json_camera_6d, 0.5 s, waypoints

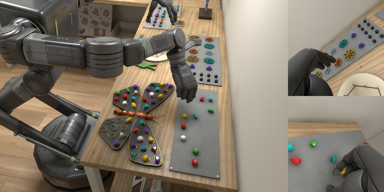R 158 4 910, -1 72 69, 45 62 -64, 10, tips 15 29 125, 15 64 125, 6 44 74, -10 40 66, -22 40 59. L 75 -338 1081, 0 72 69, -98 -14 15, 96, tips 15 12 123, 21 -106 124, 4 -106 125, -13 -107 122, -28 -104 102. Base. Camera 1467, 0 -72 -69
{"right": {"position": [0.158, 0.004, 0.910], "rotation": [0.895, -0.305, 0.327, 0.447, 0.623, -0.642], "gripper": 0.010, "thumb": [0.015, 0.029, 0.125], "index": [0.015, 0.064, 0.125], "middle": [0.006, 0.044, 0.074], "ring": [-0.010, 0.040, 0.066], "little": [-0.022, 0.040, 0.059]}, "left": {"position": [0.075, -0.338, 1.081], "rotation": [-0.204, 0.679, -0.706, -0.979, -0.143, 0.145], "gripper": 0.096, "thumb": [0.015, 0.012, 0.123], "index": [0.021, -0.106, 0.124], "middle": [0.004, -0.106, 0.125], "ring": [-0.013, -0.107, 0.122], "little": [-0.028, -0.104, 0.102]}, "base": [0.000, 0.000, 0.000]}

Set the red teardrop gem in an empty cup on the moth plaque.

{"right": {"position": [0.231, -0.010, 0.935], "rotation": [0.895, -0.310, 0.320, 0.446, 0.620, -0.646], "gripper": 0.010, "thumb": [0.015, 0.029, 0.125], "index": [0.015, 0.065, 0.125], "middle": [0.006, 0.043, 0.074], "ring": [-0.010, 0.040, 0.066], "little": [-0.021, 0.039, 0.059]}, "left": {"position": [0.075, -0.339, 1.082], "rotation": [-0.204, 0.678, -0.706, -0.979, -0.143, 0.145], "gripper": 0.096, "thumb": [0.015, 0.012, 0.123], "index": [0.021, -0.106, 0.124], "middle": [0.004, -0.106, 0.125], "ring": [-0.013, -0.107, 0.122], "little": [-0.028, -0.104, 0.102]}, "base": [0.000, 0.000, 0.000]}
